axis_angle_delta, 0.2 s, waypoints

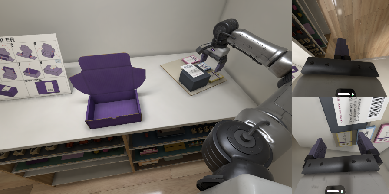R 46 -737 134, 0 1 -100, 73 -69 0, 89. L 451 101 152, 0 0 -100, -3 100 0, 0. Base. Head -72 48. Camera 185 -75 528, 21 -64 -74, -95 -31 0

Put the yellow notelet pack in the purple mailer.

right position: -2.6 -3.4 -0.4; rotation: -0.99 0.16 0.04 0.2
left position: 0.0 0.0 0.0
base: 0.0 0.0 0.0
